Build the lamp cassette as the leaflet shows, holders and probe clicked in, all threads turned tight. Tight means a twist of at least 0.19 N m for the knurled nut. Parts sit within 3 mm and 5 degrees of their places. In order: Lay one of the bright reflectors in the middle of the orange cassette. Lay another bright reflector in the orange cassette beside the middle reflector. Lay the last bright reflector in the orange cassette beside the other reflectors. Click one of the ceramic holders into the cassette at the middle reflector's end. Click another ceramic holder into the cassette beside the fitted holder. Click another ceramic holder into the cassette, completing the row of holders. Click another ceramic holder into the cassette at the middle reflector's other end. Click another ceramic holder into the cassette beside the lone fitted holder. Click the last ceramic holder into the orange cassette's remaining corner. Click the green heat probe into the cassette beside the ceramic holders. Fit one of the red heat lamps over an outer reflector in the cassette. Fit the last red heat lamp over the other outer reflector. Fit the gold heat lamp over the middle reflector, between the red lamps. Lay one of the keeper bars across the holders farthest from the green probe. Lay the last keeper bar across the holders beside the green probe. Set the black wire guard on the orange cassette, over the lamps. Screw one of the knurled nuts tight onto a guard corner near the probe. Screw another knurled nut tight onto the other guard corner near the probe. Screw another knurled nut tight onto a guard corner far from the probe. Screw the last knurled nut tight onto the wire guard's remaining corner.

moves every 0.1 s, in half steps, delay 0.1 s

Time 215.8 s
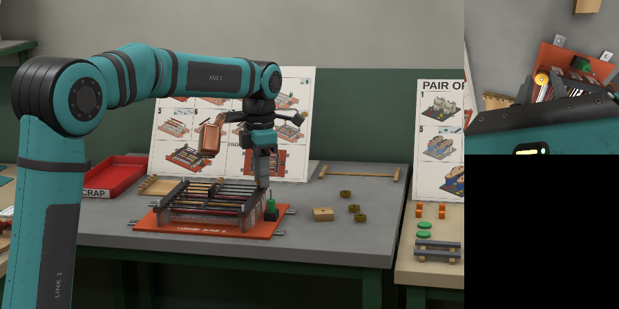C516 R509635649500600500531500405034

hold
hold
hold
R499496497500500500466
hold
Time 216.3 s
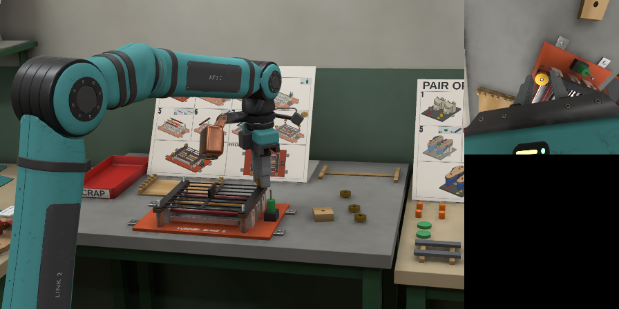C516 R509635649500600500534500406034

hold
hold
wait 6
R498496499500544500500
R498496499500588500500
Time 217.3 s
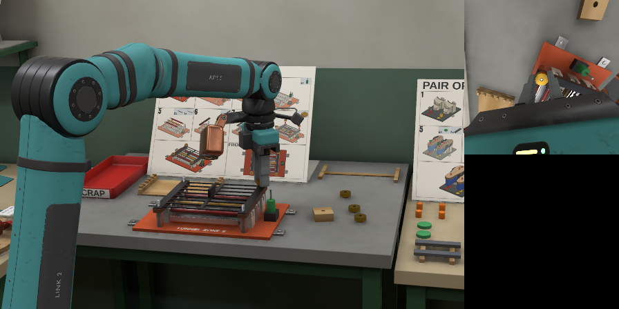C516 R509635649500600500534500406023

R498496499502626501500
R498496499502638501500
R499496497502642501500
R499496497502642501500
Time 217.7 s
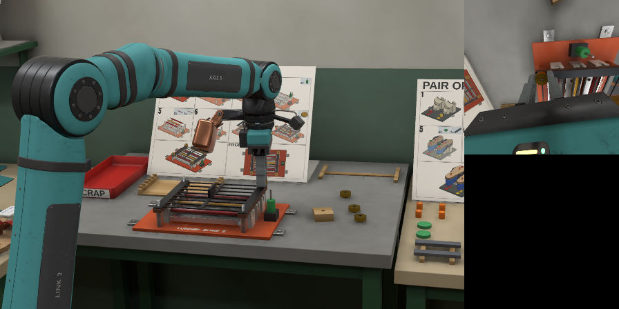C516 R509635649500600500471500404023

R499496497503642499500
R498496499501642498500
R498496499501642498500
R498496499501644498500
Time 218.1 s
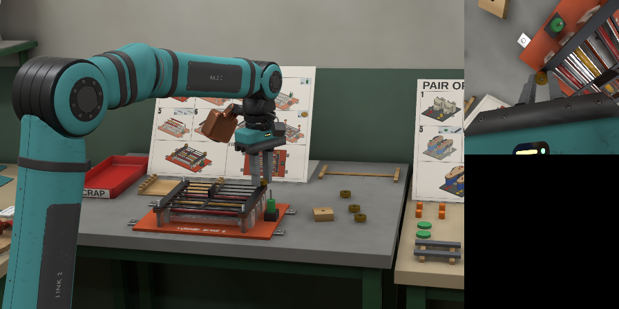C516 R509635649500600499412500453023

R498496499501644498500
R499496497501644498500
R499494497501642498500
R499494497501642498500
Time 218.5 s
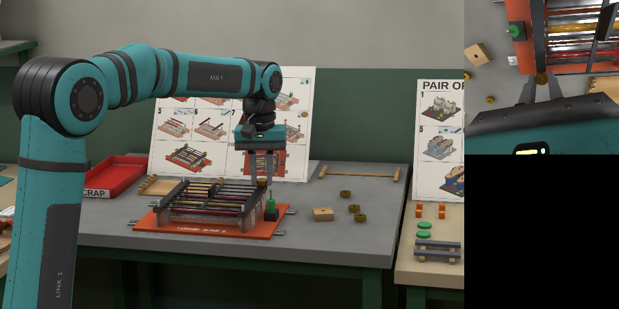C516 R509635649500600500404500529023

R499494497501642498500
R499494497501644498500
R498494499501644498500
R498494499500644500500
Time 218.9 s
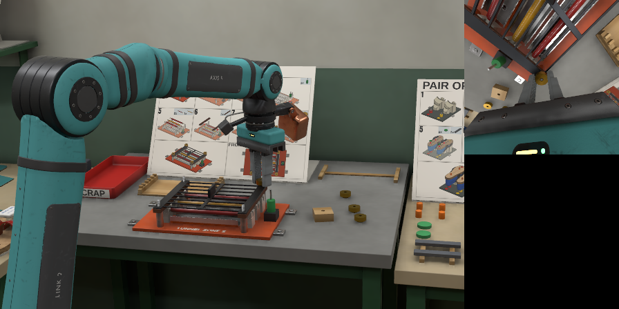C516 R509635649500600500453500588023

R498494499500642500500
R498494499500642500500
R498494499500642500500
R499494497500642500500
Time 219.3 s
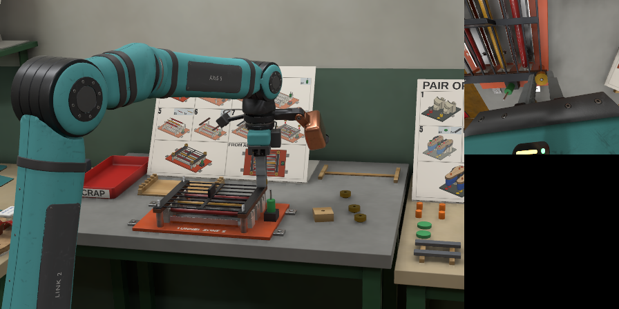C516 R509635649500600500519500598023

R499494497500644500500
R499494497500644500500
R498494499500644500500
R498494499500642500500
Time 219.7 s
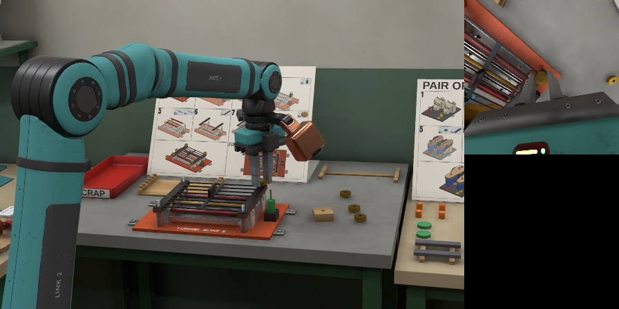C516 R509635649500600500588500547023

R498494499500642500500
R498494499500636500500
R498494499500600500500
hold
